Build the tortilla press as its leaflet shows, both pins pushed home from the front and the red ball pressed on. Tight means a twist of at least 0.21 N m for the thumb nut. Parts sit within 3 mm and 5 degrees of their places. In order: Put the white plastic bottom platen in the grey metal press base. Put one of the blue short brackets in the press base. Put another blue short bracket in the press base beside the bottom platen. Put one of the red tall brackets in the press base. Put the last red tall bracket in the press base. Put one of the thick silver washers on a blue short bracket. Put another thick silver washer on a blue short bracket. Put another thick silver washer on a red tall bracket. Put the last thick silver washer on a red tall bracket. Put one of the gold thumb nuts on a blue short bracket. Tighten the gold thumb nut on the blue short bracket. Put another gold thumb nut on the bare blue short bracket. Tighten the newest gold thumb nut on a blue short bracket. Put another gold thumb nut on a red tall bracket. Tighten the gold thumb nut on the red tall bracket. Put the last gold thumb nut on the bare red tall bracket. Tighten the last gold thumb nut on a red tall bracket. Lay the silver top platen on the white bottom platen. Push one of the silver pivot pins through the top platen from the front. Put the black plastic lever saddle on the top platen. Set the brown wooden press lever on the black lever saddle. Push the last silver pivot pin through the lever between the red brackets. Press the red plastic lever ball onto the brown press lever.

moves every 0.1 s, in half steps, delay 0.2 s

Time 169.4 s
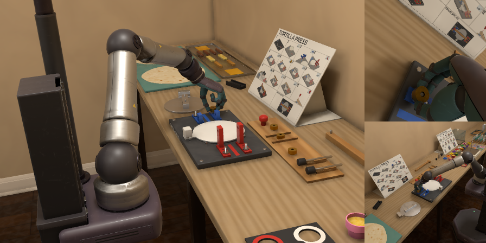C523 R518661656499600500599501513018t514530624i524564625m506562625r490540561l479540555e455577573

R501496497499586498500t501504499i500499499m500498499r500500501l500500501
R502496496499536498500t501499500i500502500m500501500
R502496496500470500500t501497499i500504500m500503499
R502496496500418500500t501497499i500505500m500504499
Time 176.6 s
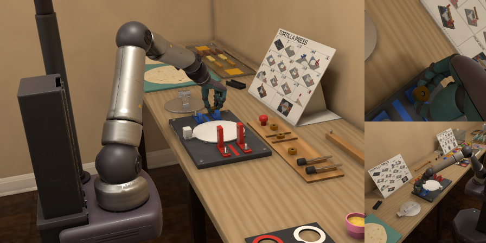C523 R519661656498600499582502557018t515531624i524565625m506563625r490540563l479539556e463571565

R502496499499634498500t503523492i498490497m499491496r500500497l500500498
R502496499499632498500t503520493i498492497m499492497l500501498
R501496497499602498500t504518495i498493498m500493498r500501497l500501498
R501498497499558498500t504517495
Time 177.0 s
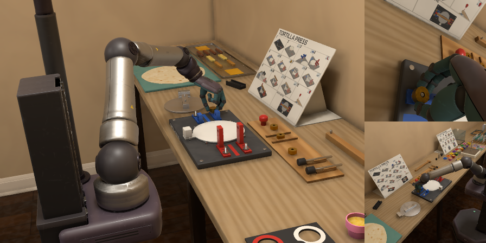C523 R518661656499600500598501483019t514530624i524564625m506563625r490540559l479539554e451585579

Rt504516495i499493498m500493497l500501499
R501498495500506500500i499493498m500493497r499501499l500501499
Rl500501499
R502496496t503518495i499492498r500501499l500501499
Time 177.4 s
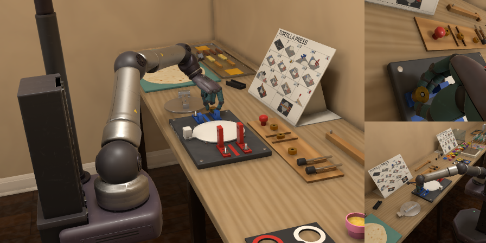C523 R518661656500600500587500450019t514529624i524564625m506563625r490541557l479540552e455597588

Rt503517495i499493498
R502496496500504500500t501508498i499497499m500497499
R502496496500508500500t500499500i500501500m500501500l500499501
R503496498500480500500t500497500i500503500m500503500r500500501
R503498498500436500500t500496500i500505500m500505500
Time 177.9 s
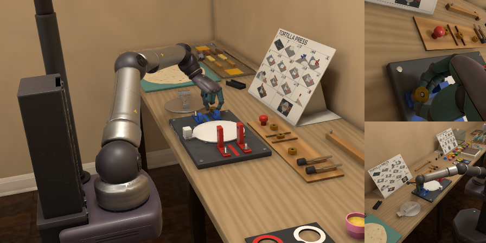C523 R518661656500600500586500449020t514528624i524565625m506563625r490542556l478542551e455598588

R501498497501396502500i500503500m500504500
R497498495501376502500
R497498495500368500500
R496500498502364499500m500502500r499499502l501499502
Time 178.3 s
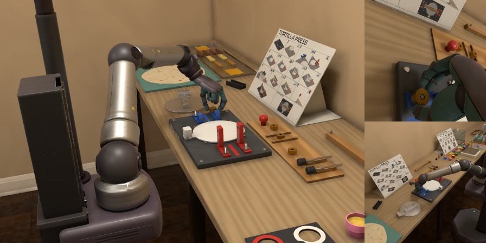C523 R519660656499600500599501484029t514524624i524569625m507568625r490542557l478541552e452590583

R498500497502370499500i500501500r499500503l501498503
R496498498503376501500t501500500r500499503l501499505
R499496498503392501500t501505500i500496500m500495500r500499507l500500506
R499494498503422501500
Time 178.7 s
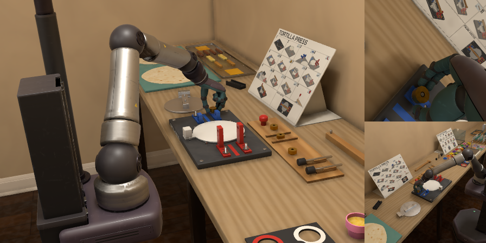C523 R519661656499600498582501558030t514524624i524569625m507570625r490541559l478539554e458573568

R500492500504454500500m500495500
R497494499503482501500t500504500i500501500m500497500
R497496499503510501500t501510498i499495499m500495498
R498500497500548500500t502524491i498488496m499489495r500500497l501500498
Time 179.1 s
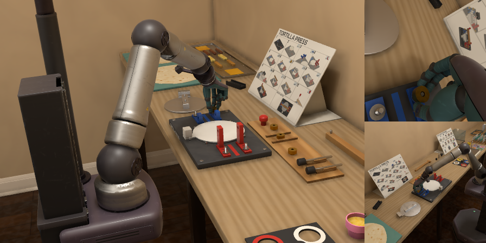C523 R519661656500600499549501587023t515528624i524566625m507565625r490540566l478539559e475569558

R498500497500582500500t504533485i497483494m499484492
R499498498499608498500t504529488i498486495m499486494r500500497l501501497e382534572
R500496500499622498500i498485495m499486494r500500497
R500496500499630498500t504526490l501500498
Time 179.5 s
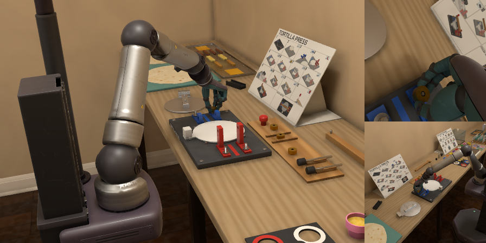C523 R519661656499600499572501569018t515531623i523565625m506563624r490540563l479540558e467570562

R502496499501632497500t504525490i498487496m500488495r500500497l500500498
R502496499500634496500t503523492i498488497m500490497l500500498
R502496499498632497500t503519494i499491498m500492497
R501496497499602498500t501509498i500496499m500497499
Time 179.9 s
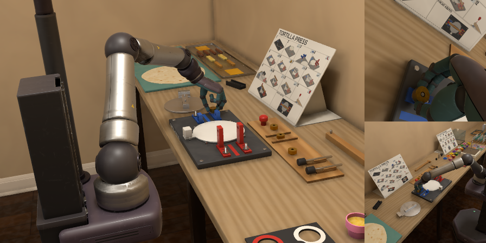C523 R518661656499600500600501501018t514530624i524564625m506562624r490540560l479540555e453580576

R501496497500560500500t501500500i500501500m500500499r500500501l500500501
R502496496500492500500t501498500i500504500m500503500
R502498496500432500500t502497499i500505499m499504499
R500496496500390500500i500504500
